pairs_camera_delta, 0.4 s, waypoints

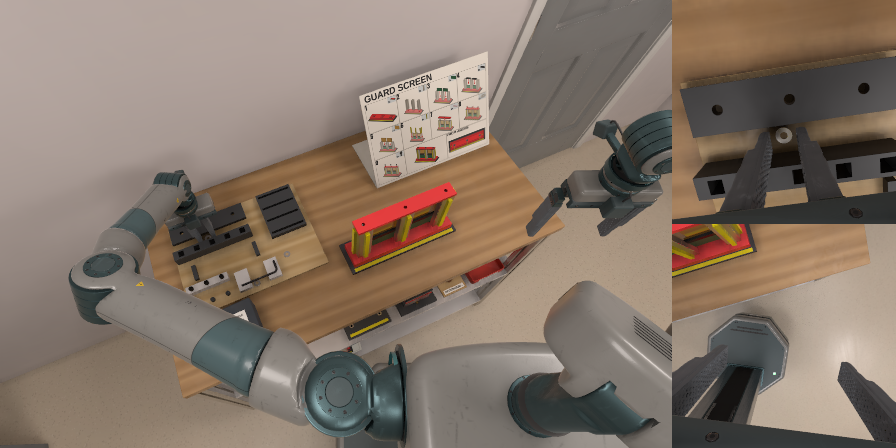R 453 9 778, 3 47 88, 100 0 -3, 128. L -387 34 1184, 3 47 88, 92 -36 17, 29. Base. Camera 1084, -3 -46 -89

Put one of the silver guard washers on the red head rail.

R: position x=+1 y=+0 z=+0 rotation rx=+0.0 ry=-0.2 rz=+0.2 | L: position x=+0 y=+5 z=+9 rotation rx=+0.4 ry=-0.1 rz=+0.1 | base forward=+0 left=+0 turn_left=+0.0
